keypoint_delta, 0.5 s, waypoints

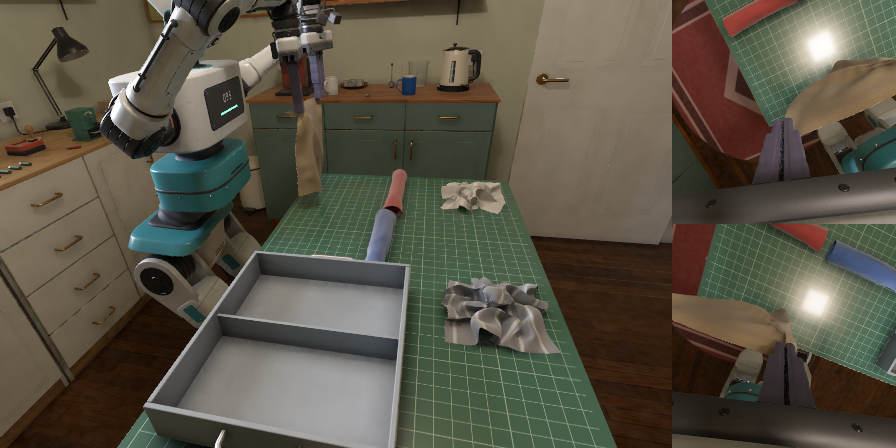R -107 212 982, 5 100 0, 1 0 -100, 2. L -59 213 1161, 4 100 -2, -49 0 -87, 2. Base. Camera 508, -3 50 87, 100 5 0

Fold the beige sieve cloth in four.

R500500500500500504500500495 L500500501498499496503499503 B500500500
